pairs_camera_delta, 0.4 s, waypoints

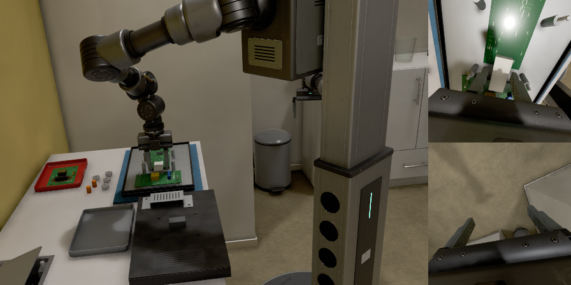R 423 -124 1906, 6 93 37, -99 1 13, 110. L -189 81 1448, 6 93 37, 99 -9 6, 46. Base. Camera 645, -6 -93 -37

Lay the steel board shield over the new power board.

R: position x=+0 y=+0 z=+0 | L: position x=-2 y=-28 z=-12 | base forward=+0 left=+0 turn_left=+0.0
